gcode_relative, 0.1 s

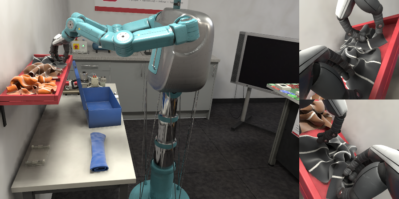R 635 -133 427, 5 2 -100, 93 36 5, 28, tips 15 26 124, 21 68 125, 4 69 125. L 624 -9 424, 5 -3 -100, -84 54 -5, 32, tips 15 -23 124, 21 -70 125, 4 -70 125. Base. Camera 458 1411 768, -21 -90 -37, -98 20 6

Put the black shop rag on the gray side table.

T1 G91 G1 X-0.1 Y-0.2 Z-2.4 A0.0 B0.0 C-1.5 S28.0
T2 G91 G1 X-0.2 Y0.8 Z-2.0 A-0.1 B0.0 C-0.2 S32.1
